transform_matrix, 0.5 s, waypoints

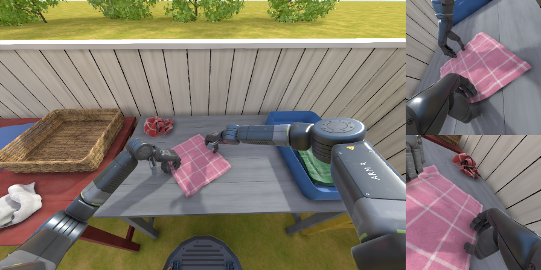R 570 -47 796, 3 2 -100, 82 57 3, 36, tips 15 21 124, 21 73 126, 4 73 125, -12 73 121, -28 75 109. L 440 153 798, -6 9 -99, -57 81 10, 30, tips 15 -24 124, 21 -69 125, 4 -69 125, -13 -70 122, -28 -72 109. Base. Head 0 43. Camera 95 1 1383, 70 0 -71, 0 -100 0
right matrix: -0.572 0.820 0.028 0.570 0.820 0.572 0.020 -0.047 0.000 0.034 -0.999 0.796; gripper: 0.036; thumb: 0.015 0.021 0.124; index: 0.021 0.073 0.126; middle: 0.004 0.073 0.125; ring: -0.012 0.073 0.121; little: -0.028 0.075 0.109
left matrix: -0.819 -0.572 -0.056 0.440 -0.574 0.814 0.088 0.153 -0.005 0.105 -0.995 0.798; gripper: 0.030; thumb: 0.015 -0.024 0.124; index: 0.021 -0.069 0.125; middle: 0.004 -0.069 0.125; ring: -0.013 -0.070 0.122; little: -0.028 -0.072 0.109
base: 0.000 0.000 0.000
head: 0.000 0.750

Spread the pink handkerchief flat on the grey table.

right matrix: -0.572 0.820 0.029 0.570 0.820 0.572 0.021 -0.047 0.001 0.036 -0.999 0.794; thumb: 0.015 0.022 0.124; little: -0.027 0.075 0.109
left matrix: -0.818 -0.572 -0.056 0.432 -0.575 0.814 0.089 0.163 -0.005 0.105 -0.994 0.796; index: 0.021 -0.069 0.126; middle: 0.004 -0.070 0.125; ring: -0.012 -0.070 0.122
